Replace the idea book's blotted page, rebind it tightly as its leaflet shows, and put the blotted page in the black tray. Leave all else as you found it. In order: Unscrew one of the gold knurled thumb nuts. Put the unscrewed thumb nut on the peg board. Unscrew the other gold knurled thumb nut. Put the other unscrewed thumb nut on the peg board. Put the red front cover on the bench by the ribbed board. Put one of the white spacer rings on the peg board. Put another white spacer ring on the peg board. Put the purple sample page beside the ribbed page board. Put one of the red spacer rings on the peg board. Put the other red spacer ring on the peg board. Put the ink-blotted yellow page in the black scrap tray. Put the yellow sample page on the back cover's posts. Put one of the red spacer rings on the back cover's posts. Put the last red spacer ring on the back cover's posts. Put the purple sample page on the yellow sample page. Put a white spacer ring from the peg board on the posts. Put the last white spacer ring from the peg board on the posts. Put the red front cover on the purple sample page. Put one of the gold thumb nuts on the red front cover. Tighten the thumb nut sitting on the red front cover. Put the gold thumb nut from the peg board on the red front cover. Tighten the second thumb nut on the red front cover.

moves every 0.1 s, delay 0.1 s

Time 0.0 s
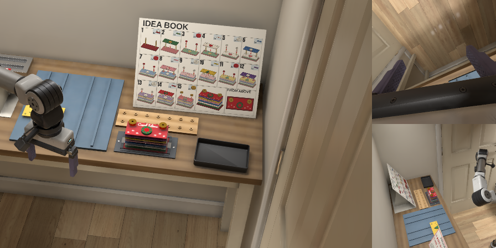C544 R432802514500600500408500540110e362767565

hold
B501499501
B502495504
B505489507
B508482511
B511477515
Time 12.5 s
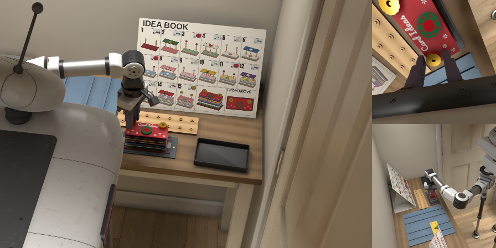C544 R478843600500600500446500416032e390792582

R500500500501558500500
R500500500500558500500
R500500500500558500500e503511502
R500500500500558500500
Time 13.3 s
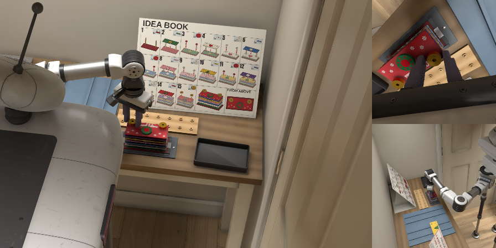C544 R479843600501600500420501560032e391799583

R500500500501536500500
hold
hold
R500500500500500500478
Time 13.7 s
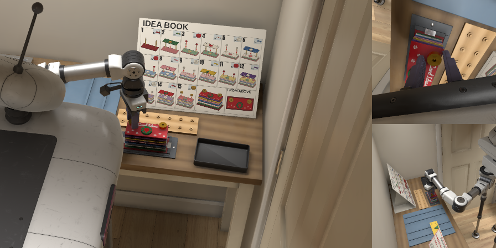C544 R479843600500600500461500592032e391800583

hold
hold
hold
hold
hold
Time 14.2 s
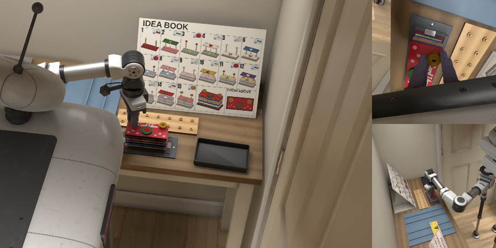C544 R479843600501600500461500592023e391800583

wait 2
R500500500500477500500
R500500500500454500500
R500500500500442500500
R500500500499442500500e501497500
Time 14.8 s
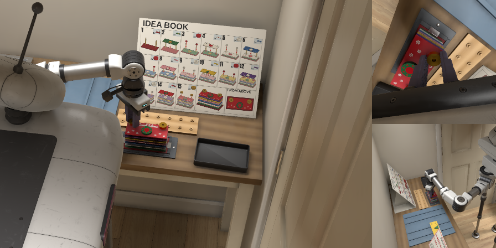C544 R479843600500600501428500569023e391799583

R500500500499442500500
R500500500500442500500
R500500500500441500500
R500500500500441500500
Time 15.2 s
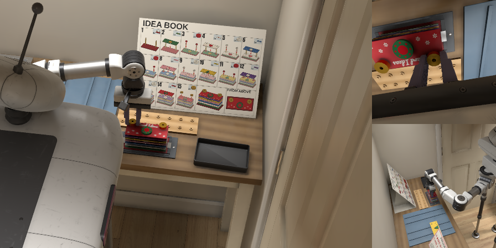C544 R479843600500600500400500495022e391796582

R500500500500442500500
R500500500500442500500
R500500500500442499500e500495499
R500500500500442499500
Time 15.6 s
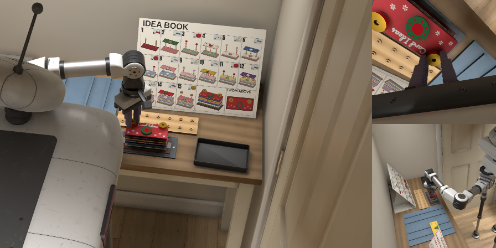C544 R478843600500600500436500423022e391793582

R500500500500442500500
R500500500500441500500
R500500500500441500500
R500500500500442500500
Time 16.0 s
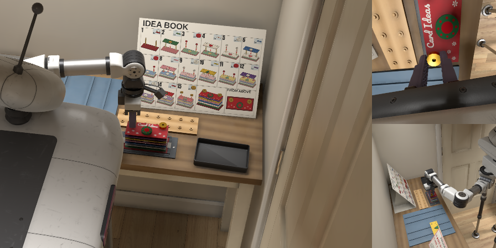C544 R478843600500600500513500401022e391790581

R500500500500442500500
R500500500500442500500e500491498
R500500500500441500500
R500499500500441500500
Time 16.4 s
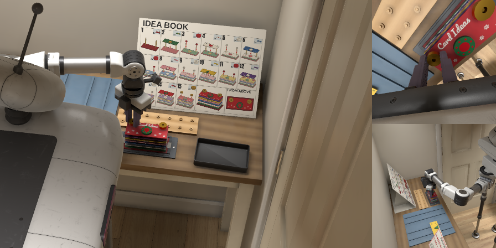C544 R478843600500600500582500442022e390785580

R500499500500442500500
R500499500500442500500
R500499500500442500500e501488497
R500499500500442500500
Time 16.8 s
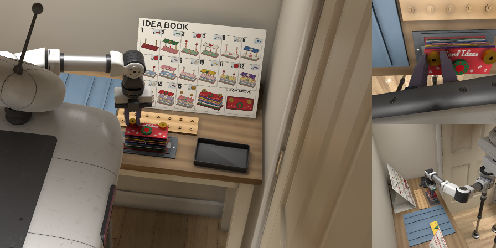C544 R478843600500600500598500521022e391780579

R501499500500442500500
R500499501500441500500
R500499500500441500500
R500499500500446500510
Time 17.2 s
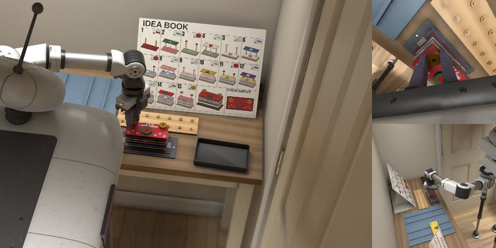C544 R478843600500600500551500586022e392774578

R500499500500465500500
hold
hold
R500500500500500500500
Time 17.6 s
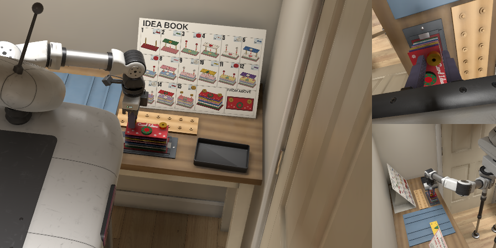C544 R478843600500600500512500599032e393769576

hold
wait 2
R500500500500523500500e497512504
R500500500500546500500
R500500500500557500500
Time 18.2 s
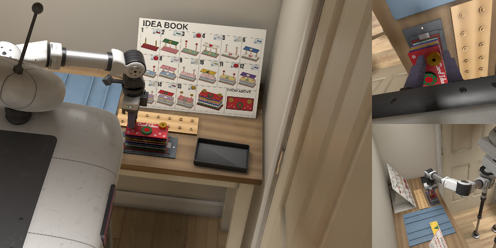C544 R479843600500600500522500597032e393770577

R500500500501558500500
R500500500501558500500
R499501500500558500500
R500500500500558500500
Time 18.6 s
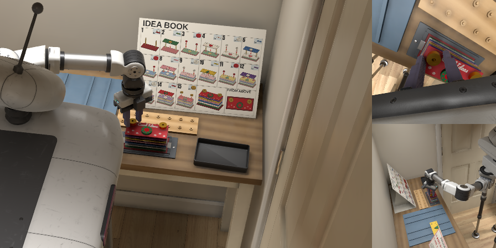C544 R479843600500600500586500551032e391777578

R500500500500558500500
R500500500500558500500
R500501500500558500500
R500501500500559500500
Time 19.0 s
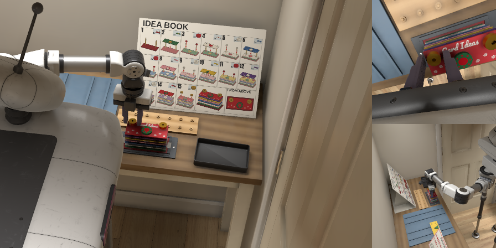C544 R478843600501600500596499472032e390782580

R500500500500559500500e499515503
R500499500501558500500
R500500499501558500500
R500500500500558500500
